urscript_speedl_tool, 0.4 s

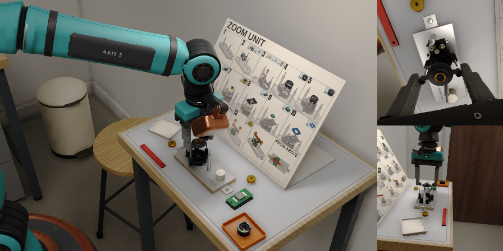R 20 726 864, 0 100 0, 82 0 57, 60. Camera 814, 0 62 79, 100 1 0

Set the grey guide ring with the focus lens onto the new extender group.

speedl(in_tool([0.003, -0.001, 0.002, 0.00, 0.00, -0.01]), a=5)
rq_move(138)
